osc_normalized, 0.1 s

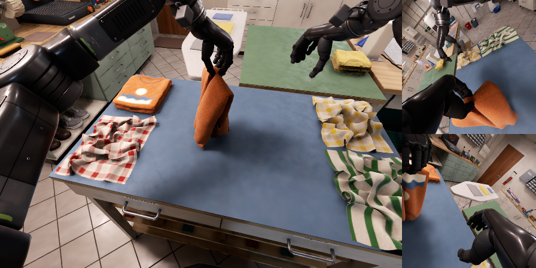R 638 -202 1123, 7 5 -100, 87 49 9, 59, tips 15 10 124, 21 84 125, 3 84 125, -13 85 122, -28 87 109. L 567 45 1121, 3 4 -100, -29 96 3, 0, tips 15 -42 123, 21 -57 125, 4 -57 125, -13 -52 122, -28 -54 109. Base. Head 9 46. Camera 89 11 1396, 67 11 -74, 15 -99 -1

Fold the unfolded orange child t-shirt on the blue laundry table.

[0.000, 0.002, 0.001, 0.000, 0.000, 0.000, -0.23, 0.000, 0.000, 0.000, 0.000, 0.000, 0.000, 0.000, 0.000, 0.000, 0.000, 0.000, 0.000, 0.000, 0.000, 0.000, 0.037, -0.001, -0.001, -0.035, -0.012, 0.075, 0.99, 0.000, 0.000, 0.000, 0.000, 0.000, 0.000, 0.000, 0.000, 0.000, 0.000, 0.000, 0.000, 0.000, 0.000, 0.000, 0.000, 0.000, 0.000, 0.000, 0.000]
